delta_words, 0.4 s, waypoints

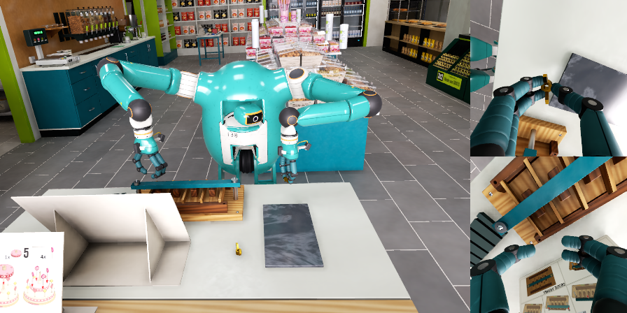R -321 532 1080, 0 100 0, 84 0 -54, 36, tips 0 -27 130, 12 26 131, -12 26 130. L 167 603 1143, 1 100 0, 25 0 -97, 7, tips 0 12 144, 12 -14 146, -12 -11 146. Base. Camera 696, -2 40 91, 100 5 0

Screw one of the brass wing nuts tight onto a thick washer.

R right 0 tipaway 0 open 1t500499500i500499500m500500500 L left 139 up 47 near 11 cw 12 close 7t500490496i500510496m500506498
